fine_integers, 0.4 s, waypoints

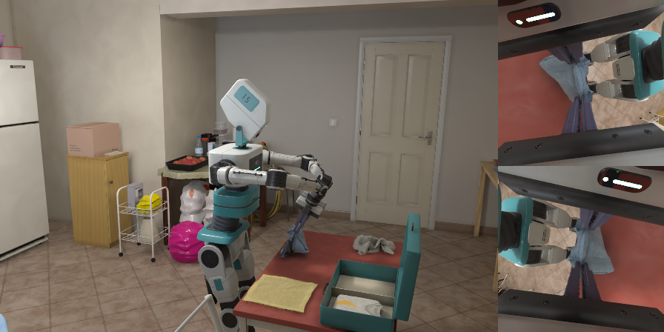R 377 -54 135, -43 6 -90, 90 2 -42, 7. L 378 49 135, -42 -6 -91, -91 3 42, 5. Base. Camera 860 -2086 895, -33 92 -21, 94 34 0
37719,-5429,13529,-19407,-19621,3693,654,37790,4869,13532,19393,-19735,-3664,464,0,0,0

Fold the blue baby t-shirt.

38410,-5467,13355,-19546,-19586,3605,774,38497,4838,13455,19406,-19736,-3656,203,-9,0,1
